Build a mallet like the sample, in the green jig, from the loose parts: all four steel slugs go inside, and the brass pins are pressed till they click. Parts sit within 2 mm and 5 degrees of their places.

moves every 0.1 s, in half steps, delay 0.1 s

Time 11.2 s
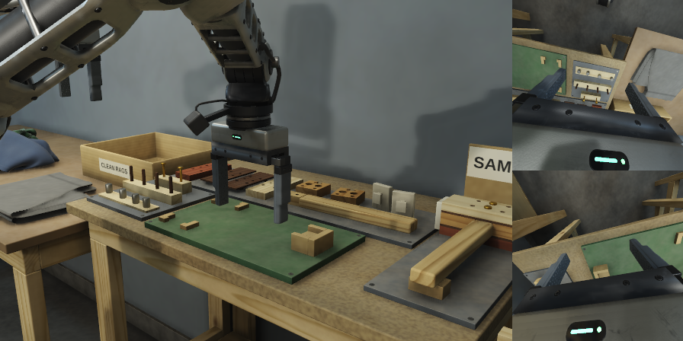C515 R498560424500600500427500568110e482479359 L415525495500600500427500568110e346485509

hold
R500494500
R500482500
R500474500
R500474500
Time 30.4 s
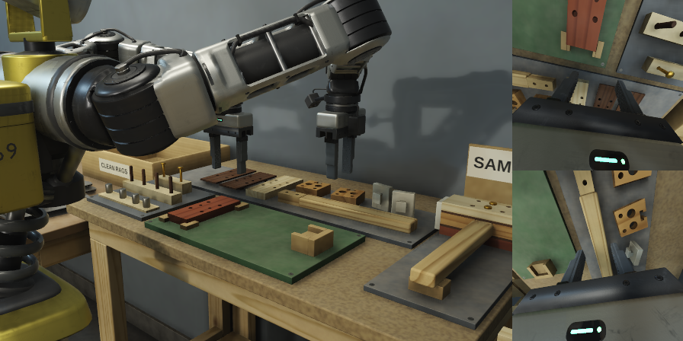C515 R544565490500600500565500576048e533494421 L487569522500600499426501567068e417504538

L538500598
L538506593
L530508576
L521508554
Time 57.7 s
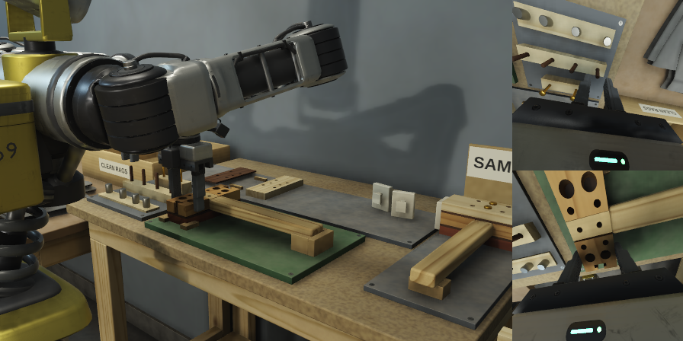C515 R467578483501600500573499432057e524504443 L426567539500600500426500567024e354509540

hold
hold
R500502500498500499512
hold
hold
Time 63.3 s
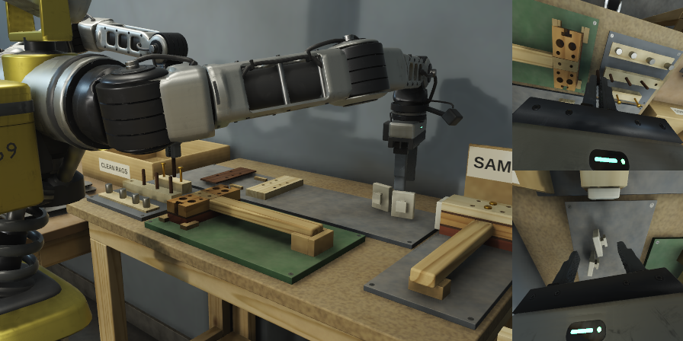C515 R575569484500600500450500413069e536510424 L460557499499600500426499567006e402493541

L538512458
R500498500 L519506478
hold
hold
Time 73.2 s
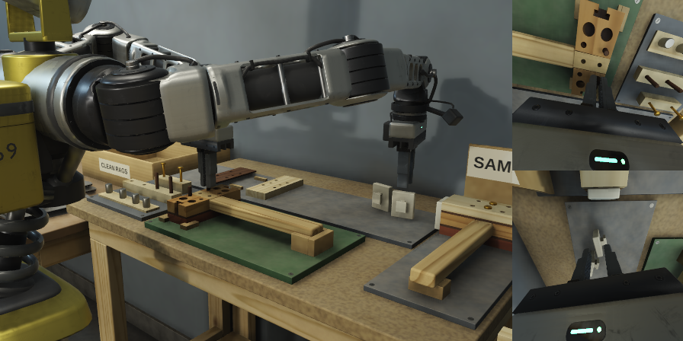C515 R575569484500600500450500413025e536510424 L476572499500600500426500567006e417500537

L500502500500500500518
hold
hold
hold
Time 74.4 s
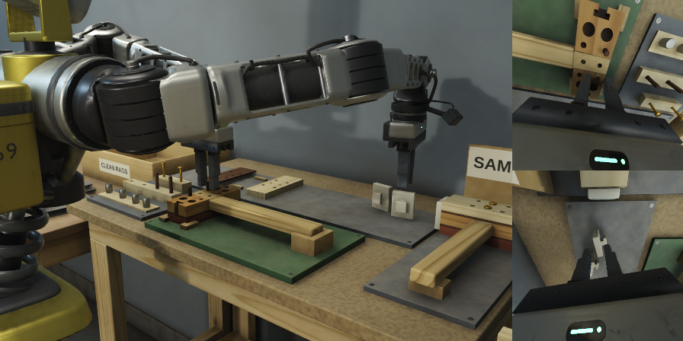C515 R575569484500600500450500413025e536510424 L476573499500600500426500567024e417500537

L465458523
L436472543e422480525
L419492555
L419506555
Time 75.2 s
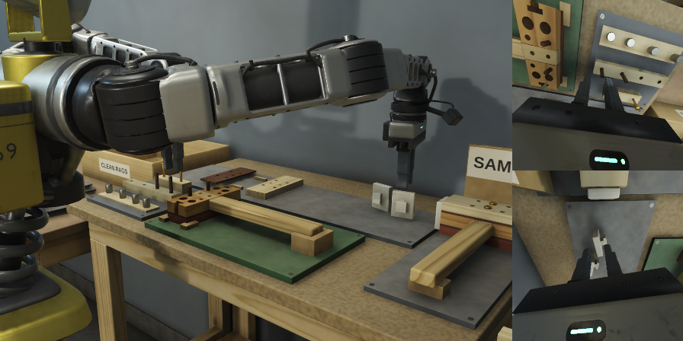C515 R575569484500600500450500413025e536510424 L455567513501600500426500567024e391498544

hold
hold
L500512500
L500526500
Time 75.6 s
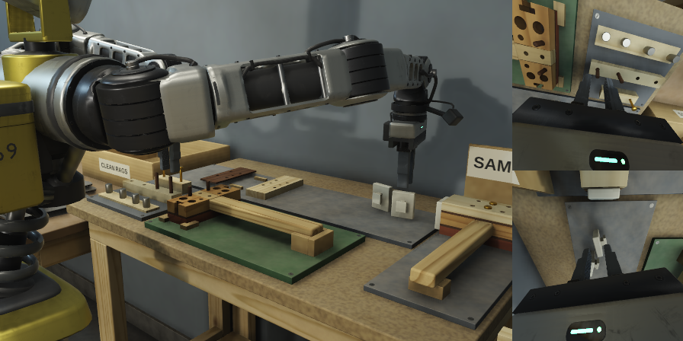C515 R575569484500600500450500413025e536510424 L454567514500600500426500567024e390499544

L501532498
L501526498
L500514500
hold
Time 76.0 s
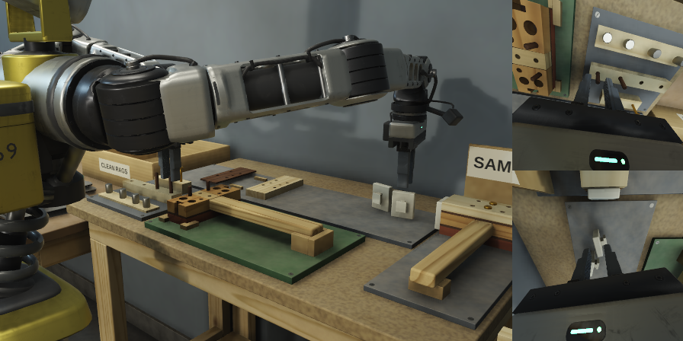C515 R575569484500600500450500413025e536510424 L454573513500600500426500567024e391501545

hold
L500500500
L500500500500500500476
hold
hold
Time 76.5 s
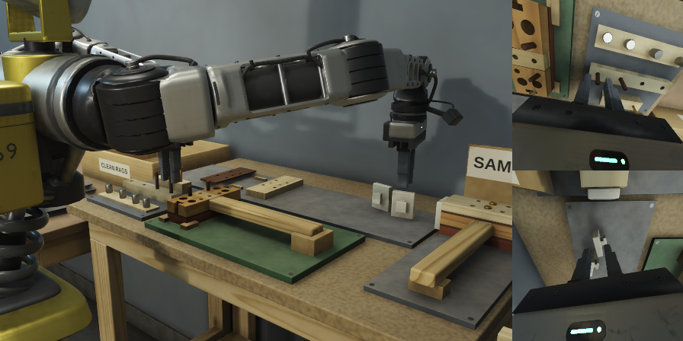C515 R575569484500600500450500413025e536510424 L454574513500600500426500567013e391502545

hold
L500496500
L500474500
L505448498e496472494
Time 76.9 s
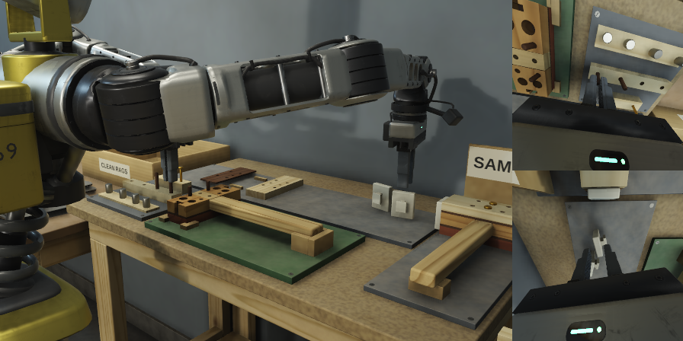C515 R575569484500600500450500413025e536510424 L454573513500600500426500567006e391501545

L526432483e519458487
L549432466
L572442450
L585456443
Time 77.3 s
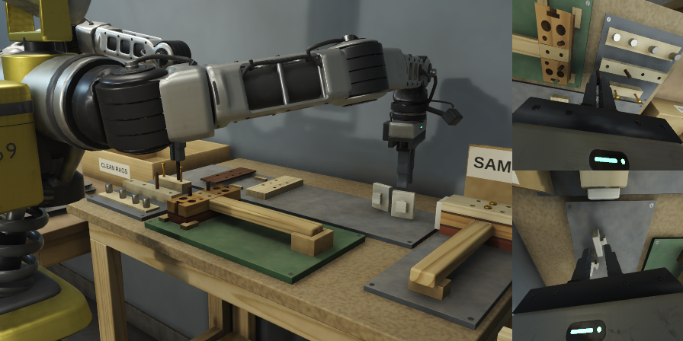C515 R575569484500600500450500413025e536510424 L461559509500600500426500567006e396494542

L591478439
L588498440e596494457
L566520454e572504465
L541534473
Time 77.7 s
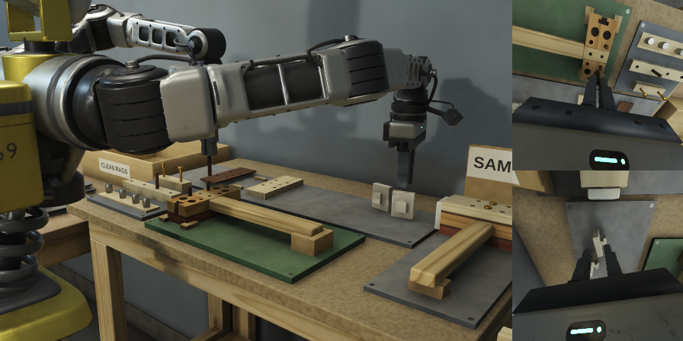C515 R575569484500600500450500413025e536510424 L477555497499600500426499567006e416491534

L519528489
hold
hold
hold
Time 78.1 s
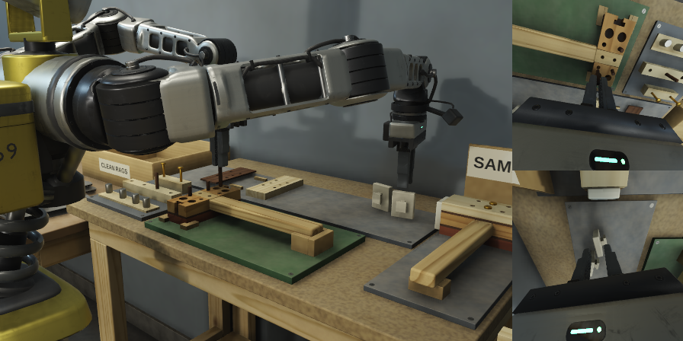C515 R575569484500600500450500413025e536510424 L483560493500600500426500567006e423493531

L498506499
L497512496
L496516498
L498514499
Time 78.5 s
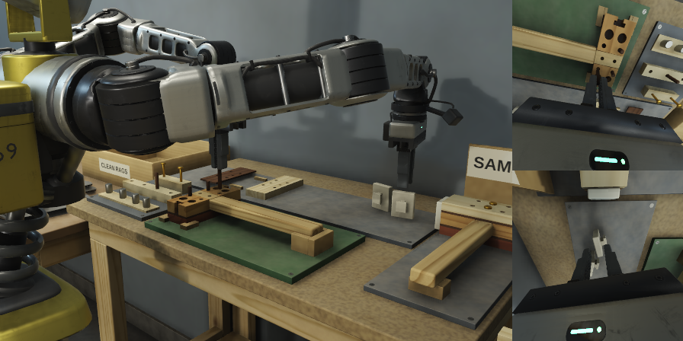C515 R575569484500600500450500413025e536510424 L483561493500600500426500567006e423494532

L500514500
L500514500
L500516500
L500520500
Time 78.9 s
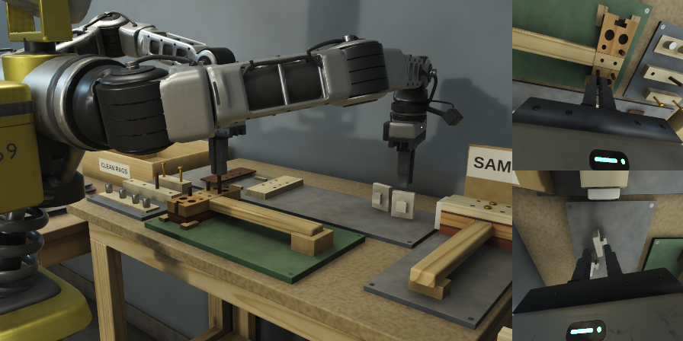C515 R575569484500600500450500413025e536510424 L482564493500600500426500567006e423495532

L500522500
L500518500
L500516500
L500514500
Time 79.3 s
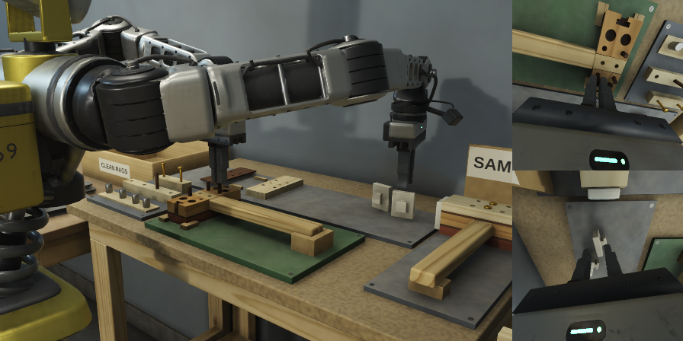C515 R575569484500600500450500413025e536510424 L482569493500600500426500567006e424497532

L500514500
L500514500
L500512500
L500510500
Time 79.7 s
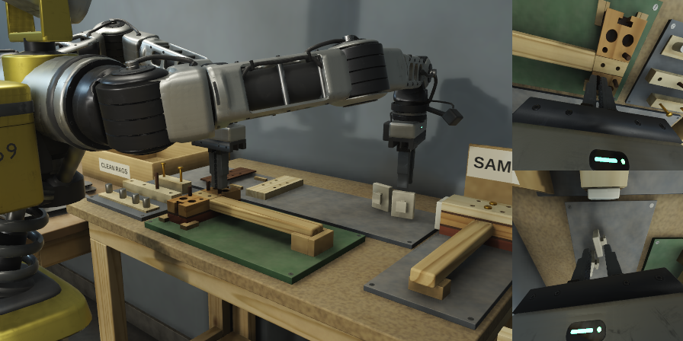C515 R575569484500600500450500413025e536510424 L482572493500600500426500567006e424499532

hold
hold
hold
L500502500500500500518
hold
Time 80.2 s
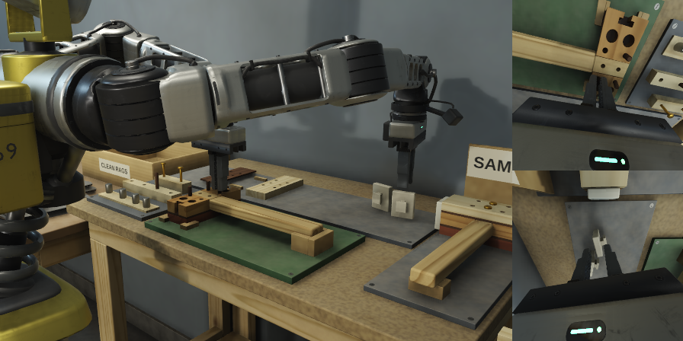C515 R575569484500600500450500413025e536510424 L482572493500600500426500567009e425499532

hold
hold
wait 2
L499478502
L493458506
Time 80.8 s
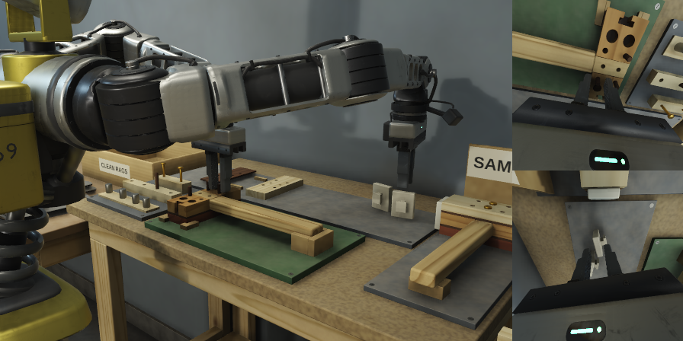C515 R575569484500600500450500413025e536510424 L482572493500600500426500567024e425499532

L467456524
L438466546e427476532
L423480559e410482537
L420490562
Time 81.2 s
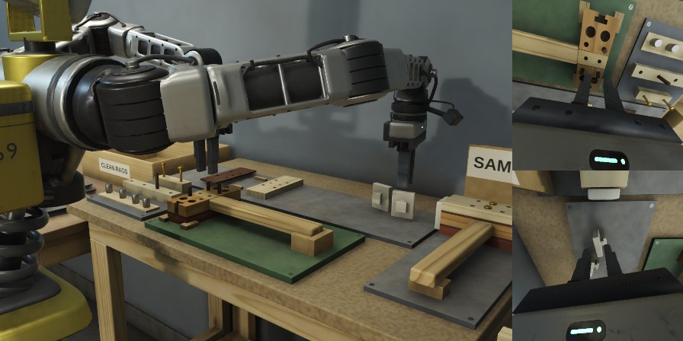C515 R575569484500600500450500413025e536510424 L474564500501600500426500567024e416495536

L418500561
L418506561
L419514559
L424516557e406518511
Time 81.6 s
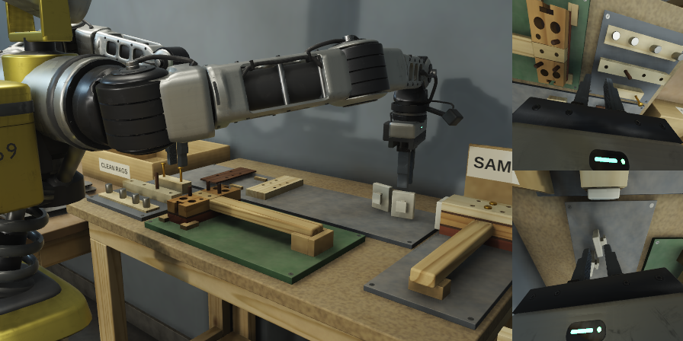C515 R575569484500600500450500413025e536510424 L459564511501600500426500567024e395496543

L440516547e425514504
L458514533e449512500
L479508517
hold
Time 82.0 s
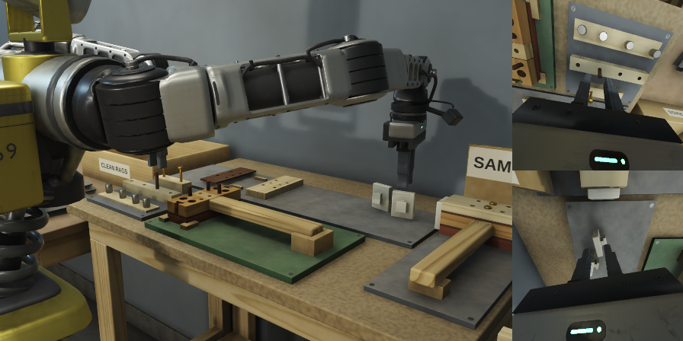C515 R575569484500600500450500413025e536510424 L445567522500600500426500567024e378499545

hold
hold
L500514500
L500526500
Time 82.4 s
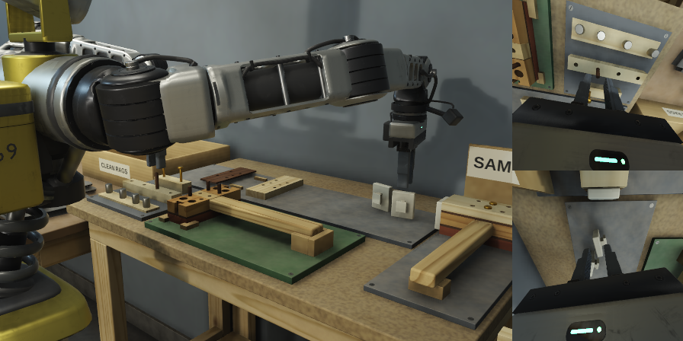C515 R575569484500600500450500413025e536510424 L445567522500600500426500567024e377500545

L500530500
L500526500
L500516500
hold
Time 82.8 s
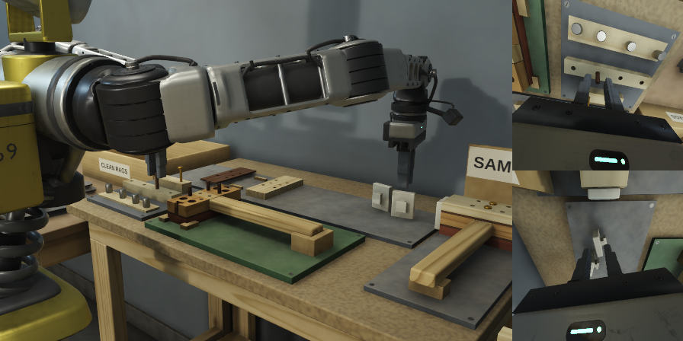C515 R575569484500600500450500413025e536510424 L445573522500600500426500567024e378502545

hold
hold
L500500500500500500476
hold
hold
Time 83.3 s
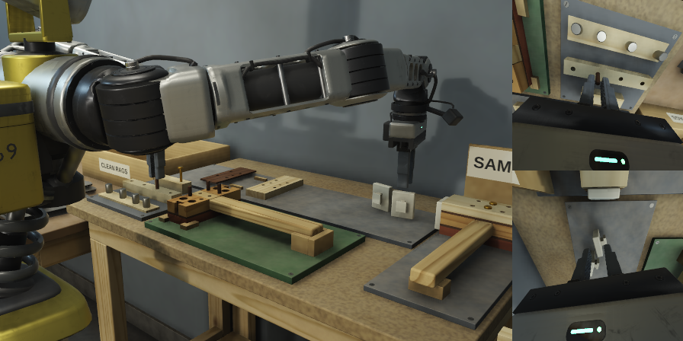C515 R575569484500600500450500413025e536510424 L445574522500600500426500567007e378502545

hold
L500486500
L500460500
L511440485
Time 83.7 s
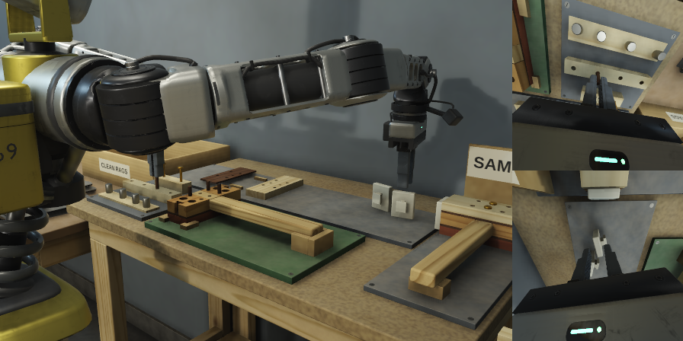C515 R575569484500600500450500413025e536510424 L445572522500600500426500567006e378502545

L529436463e535460492
L549444439e567456490
L563460423e589460485
L569472415e601468479
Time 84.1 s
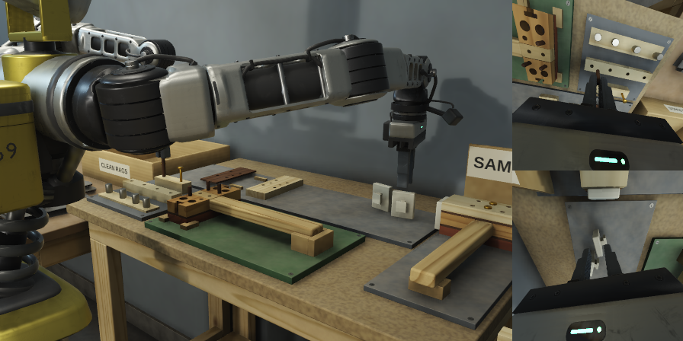C515 R575569484500600500450500413025e536510424 L452559513500600501426500567006e385495544

L571478412e602472471
L571484410e601476464
L571494412e600484457
L559510426e585496461
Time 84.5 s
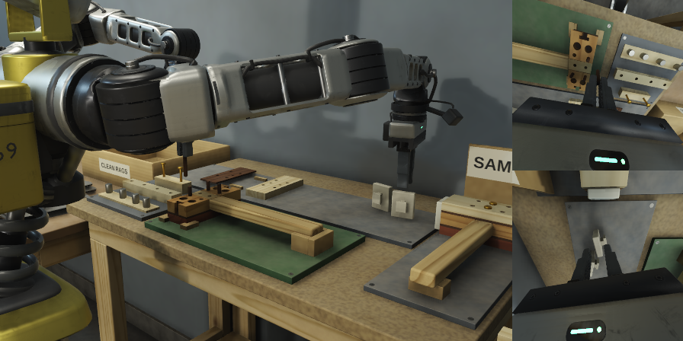C515 R575569484500600500450500413025e536510424 L465555496500600501426499567006e407488537

L542530449e559508473
L521532474
L508518493
L501504498
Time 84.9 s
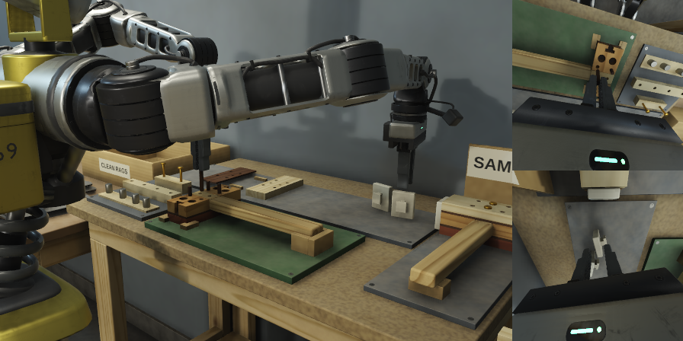C515 R575569484500600500450500413025e536510424 L474560484500600500426500567006e421489530

hold
hold
L498506499
L496512498
L496516498
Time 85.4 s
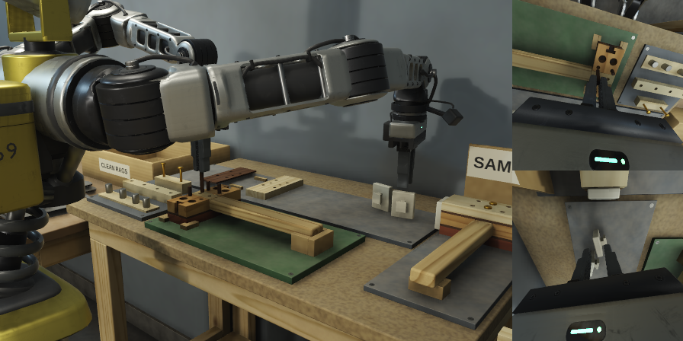C515 R575569484500600500450500413025e536510424 L474560484500600500426500567006e421489530

L498514499
L500512500
L500512500
L500518500
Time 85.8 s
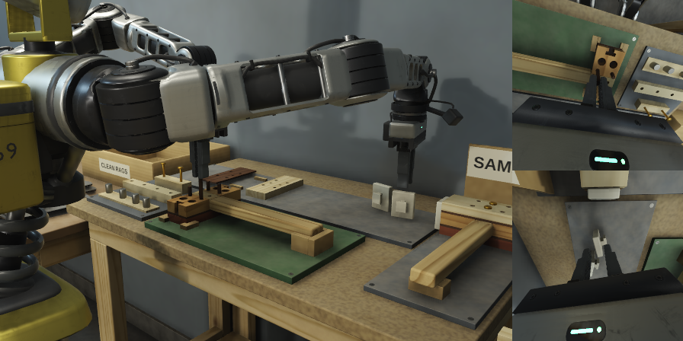C515 R575569484500600500450500413025e536510424 L474563484500600500426500567006e422491531

L500522500
L500520500
L500518500
L500516500
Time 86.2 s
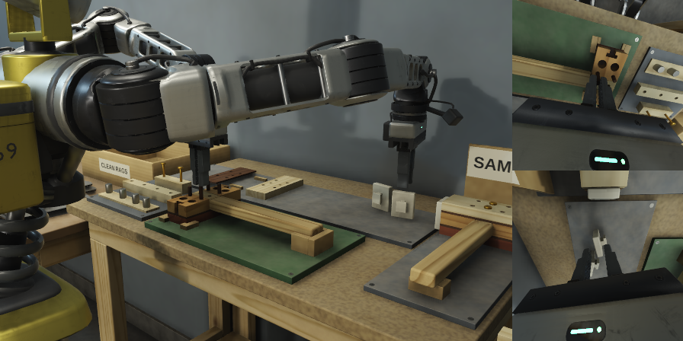C515 R575569484500600500450500413025e536510424 L474567484500600500426500567006e423493531

L500514500
L500514500
L500514500
L500512500
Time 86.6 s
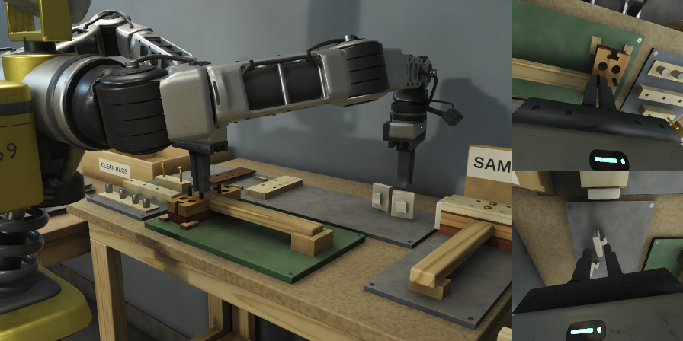C515 R575569484500600500450500413025e536510424 L474571484500600500426500567006e424494531

L500510500
hold
hold
L500502500500500500520
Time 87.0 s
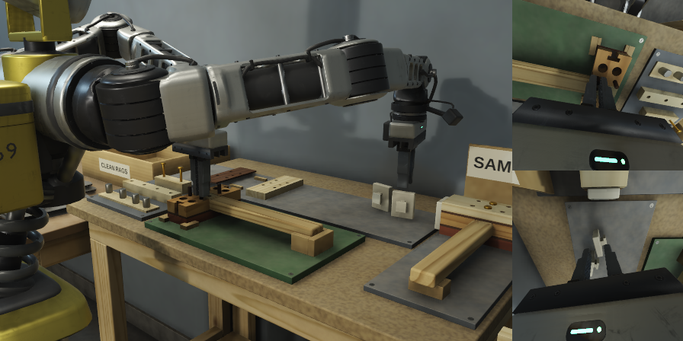C515 R575569484500600500450500413025e536510424 L474572484500600500426500567006e424495531

hold
hold
hold
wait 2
L500478500
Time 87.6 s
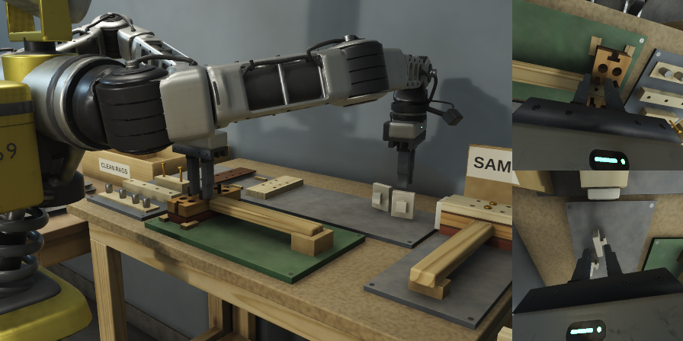C515 R575569484500600500450500413025e536510424 L474573484500600500426500567026e424495531

L494460504
L466458520
L437470539e427480532
L421484551e410486537
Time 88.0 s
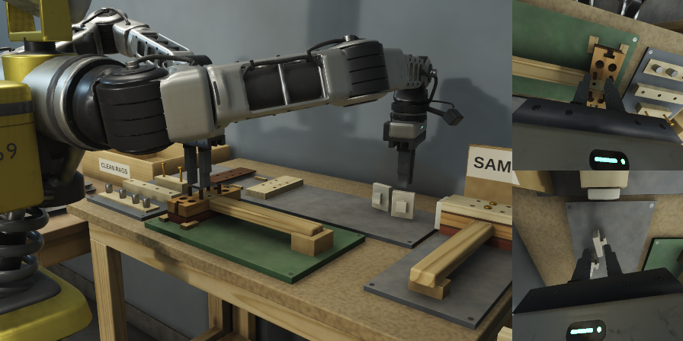C515 R575569484500600500450500413025e536510424 L471567485500600500426500567026e420492533

L416496551e402498538
L416506551e401508533
L416512551e399514527
L417518549e394520523
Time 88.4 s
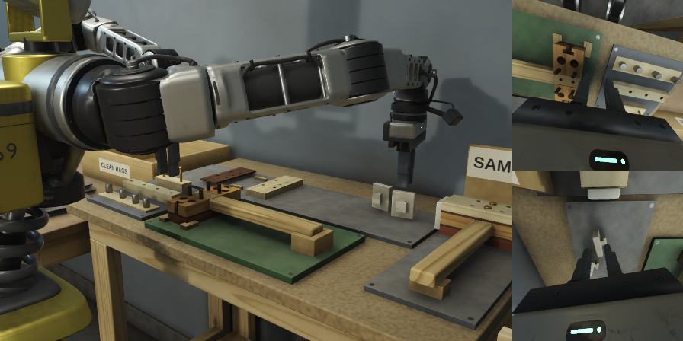C515 R575569484500600500450500413025e536510424 L456564495501600500426500567026e400491541

L422520547e397528516
L438520537e420524506
L459516527e444518502
L480508515e471508500
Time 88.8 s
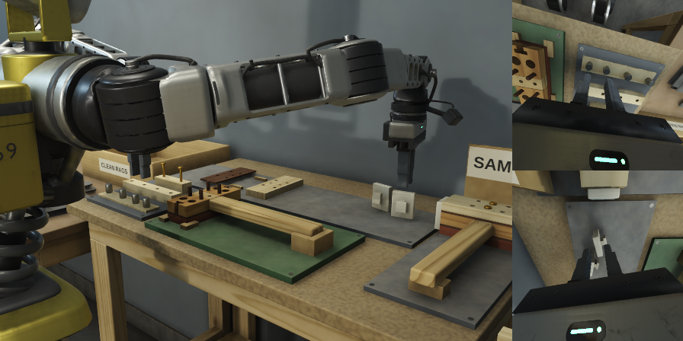C515 R575569484500600500450500413025e536510424 L438569506501600500426501567026e379497544

hold
L500500500
hold
L500504500
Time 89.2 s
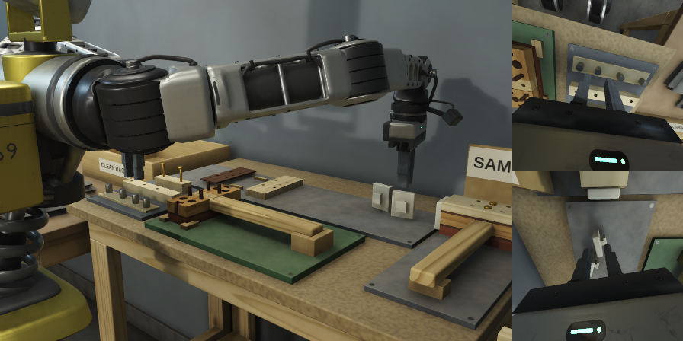C515 R575569484500600500450500413025e536510424 L435570508500600500426500567026e375498544

L500520500
L500540500
L500548500
L500542500
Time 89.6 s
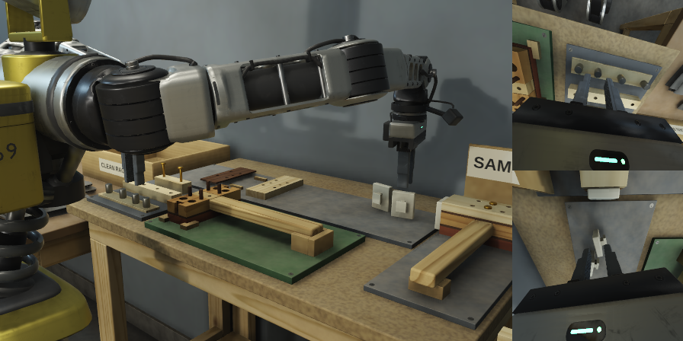C515 R575569484500600500450500413025e536510424 L435574508500600500426500567026e376500545

L500524500
L500508500
hold
L500500500
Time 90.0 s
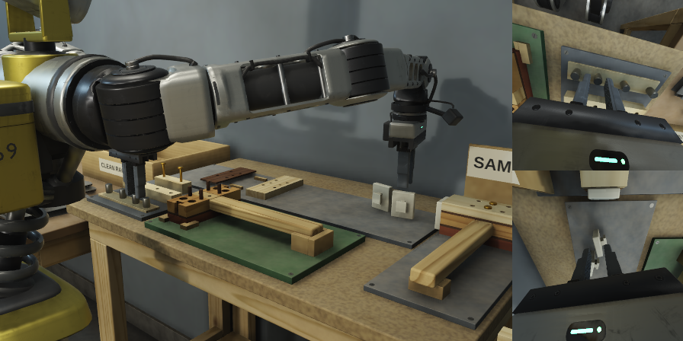C515 R575569484500600500450500413025e536510424 L435580508500600500426500567026e378503545

L500500500500500500474
hold
hold
hold
L500496500
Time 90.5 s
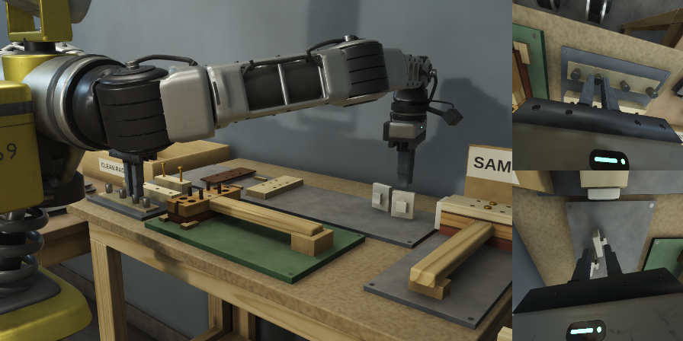C515 R575569484500600500450500413025e536510424 L435580508500600500426500567014e378503545

L500478500
L503458499
L517448488e512468494
L536448471e545458493
